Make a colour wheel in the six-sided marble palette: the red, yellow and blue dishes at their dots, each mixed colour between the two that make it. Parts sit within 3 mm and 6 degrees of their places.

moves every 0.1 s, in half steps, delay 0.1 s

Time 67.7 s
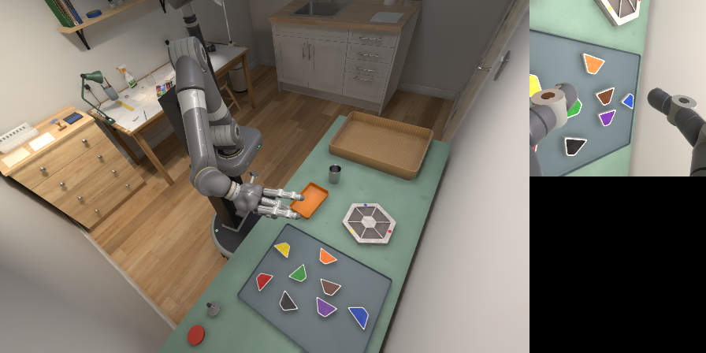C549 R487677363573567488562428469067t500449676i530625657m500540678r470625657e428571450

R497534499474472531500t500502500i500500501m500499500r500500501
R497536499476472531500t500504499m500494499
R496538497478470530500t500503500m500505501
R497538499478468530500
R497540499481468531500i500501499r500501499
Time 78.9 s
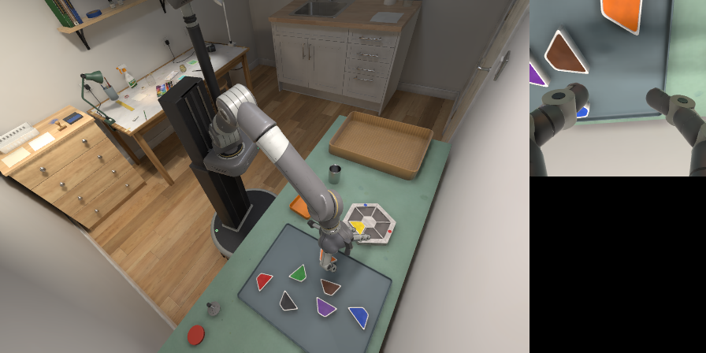C549 R534713333521595478571501570057t500459676i530623658m500539678r470625657e465597413

R439508415499478498500
R439514415500480496500
R442522420499484494500
R448528426496486493500
R460532444494490494500
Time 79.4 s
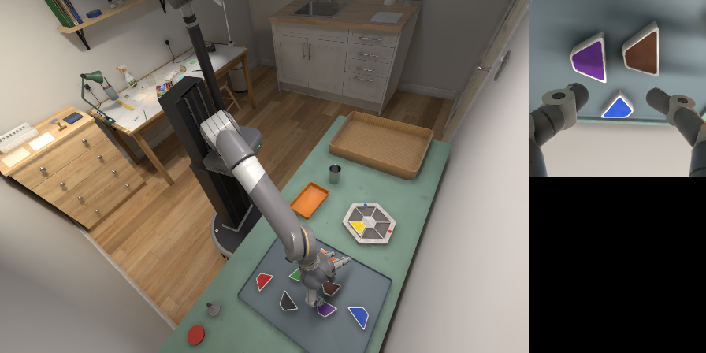C549 R518717310527594482556500583057t500459676i530623658m500539678r470625657e451607397

R474534466496494497500
R490526485499496498500
hold
hold
hold
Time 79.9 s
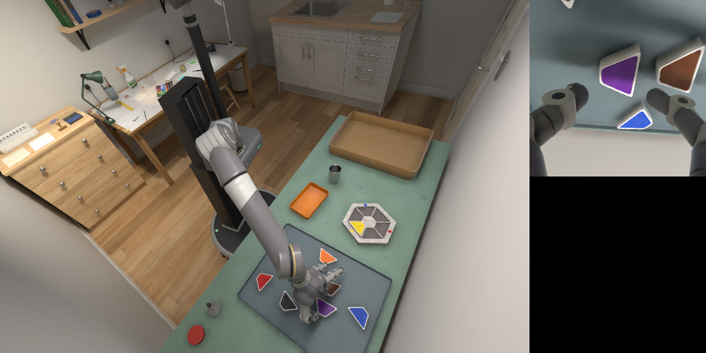C549 R513723303530594482552499585057t500459676i530623658m500539678r470625657e446615390

R500500500
R503506498t500501500i500501499m500498500
R510516494t500504500i500498501m500494499r500497503
R516524491t500501500i500501499m500499500r500499500
R516528491t500504499i500500499m500494499r500498502
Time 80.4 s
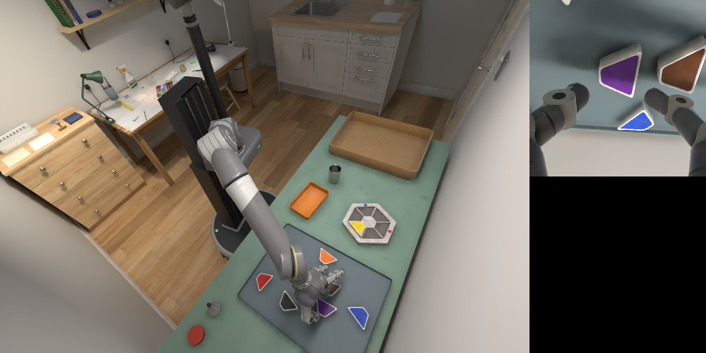C549 R515726302530594482552500585052t500460676i530621661m500536677r470624658e447616390

R512526493497502499500t500501500i500505496m500499500r500502498
R506526499t500503500i500502498m500495500r500497503
R502520499t500500501i500503497m500502501r500501499
R498518501500500500500i500505496
R498514501i500505496
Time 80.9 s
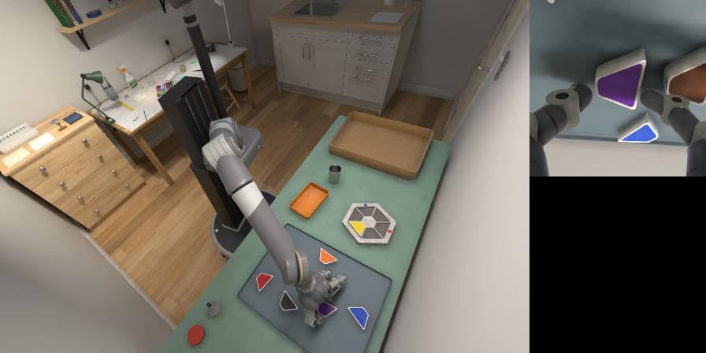C549 R517732301530593481553500585048t500463676i530619662m500533678r470622660e449621388

R500512500
Ri500504496
R500502500i500502498m500501500
Rt500505500m500496500
Rm500495500
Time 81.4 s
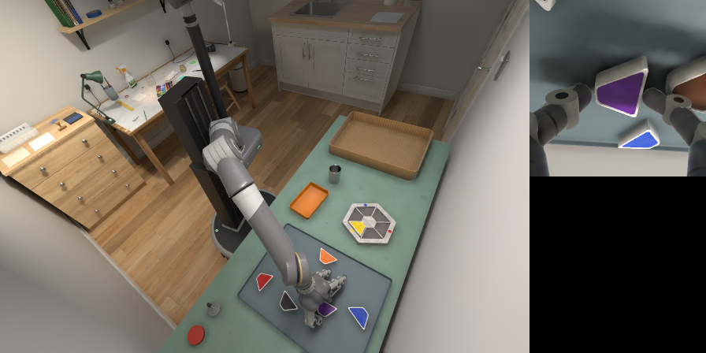C549 R517734301530593481553500585050t500462676i530624657m500535678r470623659e449622387

Rt500505500
Rt500505500m500499500
Rt500503499i500498502m500496499r500501499
Rt500504499i500493506m500494498r500497502
Rt500504499m500492498r500495504
Ri500493506r500495504
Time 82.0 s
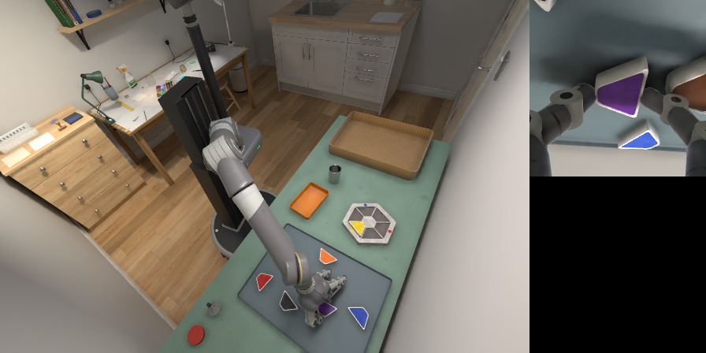C549 R517735301530593481553500585043t500466676i530621660m500532678r470619662e449622387

Ri500492506r500498502
hold
Ri500496503r500501499
R501496502i500496502
R502482503i500497502r500499501
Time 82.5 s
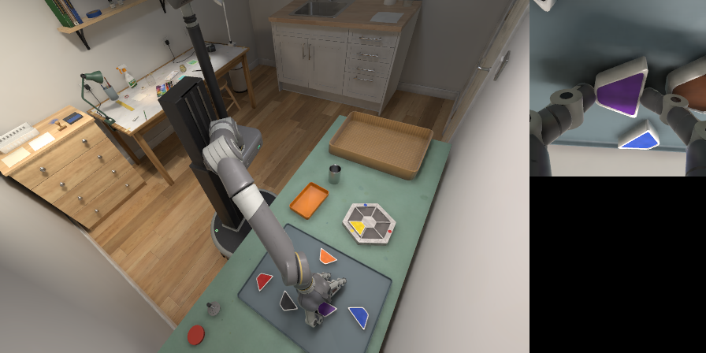C549 R517735301530593481553500585042t500466676i530613667m500532678r470614666e449622387

R508464510r500497502
R520446523500502500500i500496502
R534438541500506500500i500497502r500499501
R549442560500508500500r500498501
R559450570501510502500i500498501
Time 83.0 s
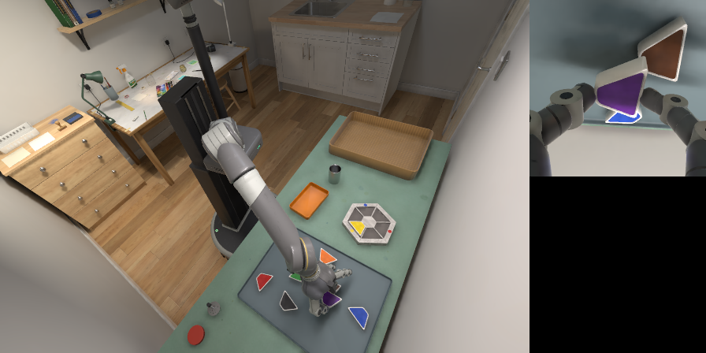C549 R522722308530593480556500583042t500466676i530607670m500532678r470612667e451614392

R562462575501512502500r500500499e548452558
R566470578500514500500r500498501
R568474581500516500500r500496502
R568478581501516502500
R566486582501518502500
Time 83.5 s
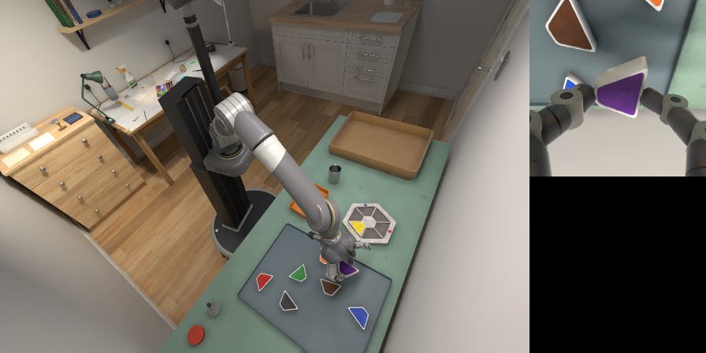C549 R540713329527593476566500575042t500466676i530605671m500532678r470608669e462601408

R568490581500520500500
R569492583500520500500
R569494583501520502500
R568498581501520502500
R568500581498520501500
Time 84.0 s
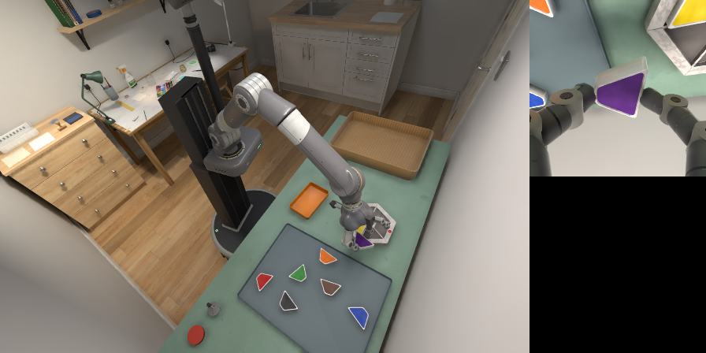C549 R559711352522593472579500561042t500466676i530605671m500532678r470606670e477596424

R569504583498518501500
R569508583500516500500
R567516579500514500500
R567522580500512500500
R561528573498510501500
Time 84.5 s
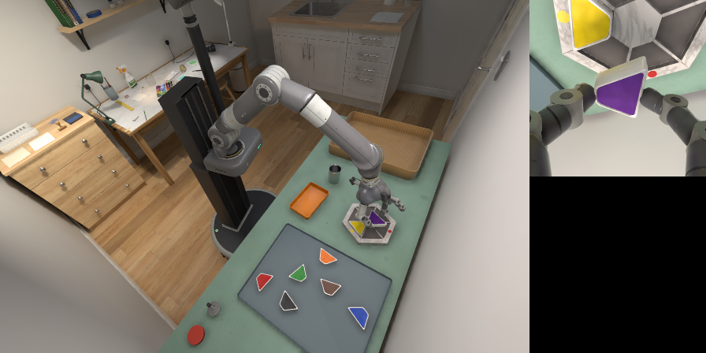C549 R578714375517593468588500547042t500466676i530605671m500532678r470606670e491599439

R551534563498508501500
R535536542500506500500
R519532522
R507518508
R501504502
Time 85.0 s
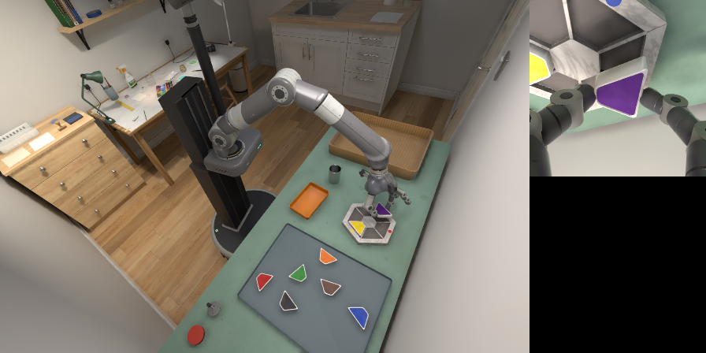C549 R588723387514593467591501542042t500466676i530605671m500532678r470606670e502607447

hold
hold
R500514500502502499500
R499526498
R499526498502500499500
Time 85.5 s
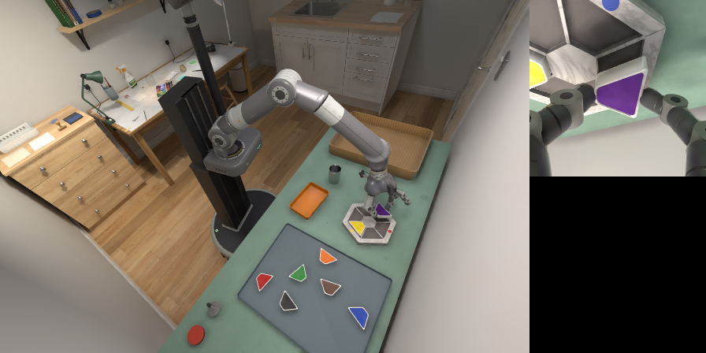C549 R588725387515593468591500541042t500466676i530605671m500532678r470606670e502608447

R498518501
R498514501
R500512500
R499510498
R499506498
